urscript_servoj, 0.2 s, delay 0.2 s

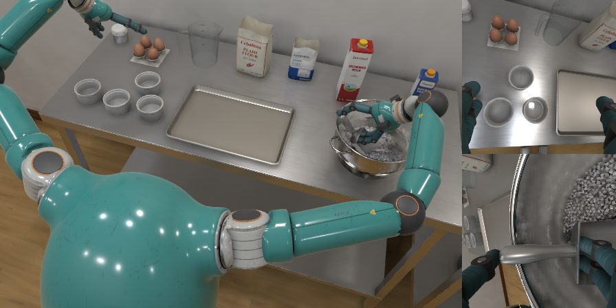R joints 76 90 -42 67 -48 88 -78, 542 -418 1052, 20 65 -74, -10 -73 -67, 83, tips 0 -51 146, 12 49 147, -12 49 147. L joints 105 86 -42 99 -83 91 -44, 545 292 1204, 53 -20 -82, 0 -97 24, 126, tips 0 75 145, 12 -74 147, -12 -74 147. Torso joints 430. Camera -303 -300 1866, 60 17 -78, 30 -95 2
servoj([1.3178, 1.5681, -0.7347, 1.1709, -0.8333, 1.5374, -1.3663]) # right
rq_move(87) # right
set_thumb([0.000, -0.051, 0.146]) # right
set_index([0.012, 0.049, 0.147]) # right
set_middle([-0.012, 0.049, 0.147]) # right
servoj([1.8335, 1.5010, -0.7348, 1.7210, -1.4485, 1.5885, -0.7593]) # left
rq_move(0) # left
set_thumb([0.000, 0.075, 0.145]) # left
set_index([0.012, -0.074, 0.147]) # left
set_middle([-0.012, -0.074, 0.147]) # left
set_torso([0.430])

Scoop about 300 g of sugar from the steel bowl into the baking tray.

servoj([1.5634, 1.4598, -0.8298, 1.1160, -1.1512, 1.6998, -1.2647]) # right
rq_move(117) # right
set_thumb([0.000, -0.012, 0.138]) # right
set_index([0.012, 0.018, 0.143]) # right
set_middle([-0.012, 0.018, 0.143]) # right
servoj([1.8320, 1.5020, -0.7346, 1.7217, -1.4473, 1.5874, -0.7599]) # left
